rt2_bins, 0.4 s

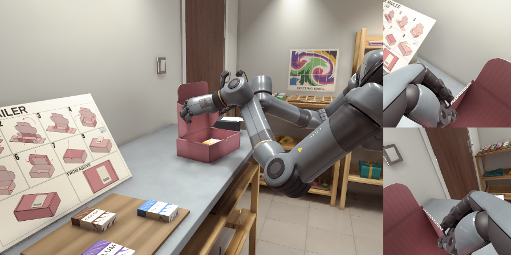R 632 -200 1031, 79 23 -57, 28 -96 0, 6, tips 17 35 124, 25 59 127, 6 56 124, -13 51 121. L 669 3 1033, 65 -51 -57, -62 -79 1, 6, tips 17 -35 123, 24 -59 126, 6 -56 124, -13 -52 121. Base. Camera 173 938 1240, 45 -86 -24, -89 -46 -1

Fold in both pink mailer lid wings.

0 128 139 127 129 124 150 169 128 120 128 129 140 125 128 137 128 127 137 128 124 117 127 126 124 104 168 128 136 128 129 116 125 128 119 128 127 118 128 128 128 128
